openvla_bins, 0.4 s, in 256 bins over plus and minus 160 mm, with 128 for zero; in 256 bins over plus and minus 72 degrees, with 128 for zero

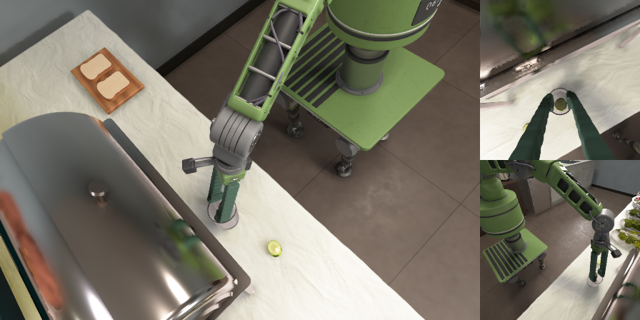R -55 119 861, -15 53 83, -37 -81 45, 35. Camera 927, -14 -44 -89

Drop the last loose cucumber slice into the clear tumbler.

128 128 128 128 128 128 109
